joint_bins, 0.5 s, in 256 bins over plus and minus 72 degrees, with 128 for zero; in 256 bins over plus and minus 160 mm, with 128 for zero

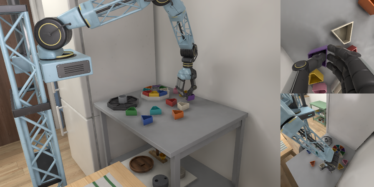R joints 25 68 33 87 -47 44 -134, 783 -39 65, -5 2 -100, -95 31 6, 0, tips 0 -15 176, 30 8 178, 0 8 179, -30 8 178. Torso joints 672. Camera -128 -1081 579, 46 82 -34, 86 -50 -6

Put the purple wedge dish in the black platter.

115 110 118 152 141 112 185 0 128 133 125 128 124 127 128 124 127 128 124 127 128
